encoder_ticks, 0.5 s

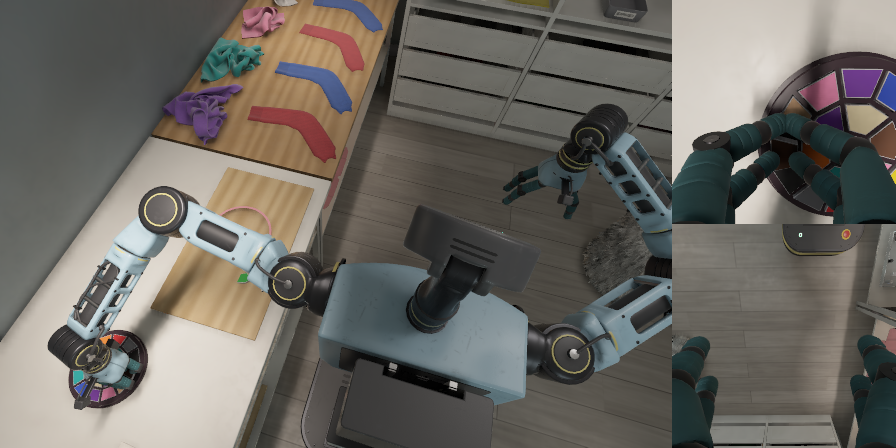R joints 105 52 -72 106 -71 115 150, 412 -212 1091, 0 0 -100, 0 100 0, 112, tips 19 -66 131, 19 66 131, -19 66 131, -19 -66 131. L joints 123 72 80 94 -101 -62 113, -171 602 823, -10 -1 -99, -12 99 0, 0, tips 19 6 128, 19 -4 128, -19 -11 130, -19 12 130. Torso joints 629. Base. Camera -174 102 1791, 49 12 -86, 28 -96 2
3242,2638,1225,3257,1236,3356,3755,112,19,-66,131,19,66,131,-19,66,131,-19,-66,131,3446,2864,2963,3123,896,1341,3333,0,19,6,128,19,-4,128,-19,-11,130,-19,12,130,629,0,0,2048

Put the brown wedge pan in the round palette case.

3242,2637,1225,3257,1236,3356,3755,112,19,-66,131,19,66,131,-19,66,131,-19,-66,131,3450,2876,2965,3114,903,1339,3327,0,19,-10,119,19,22,109,-19,21,109,-19,-20,109,629,0,0,2048
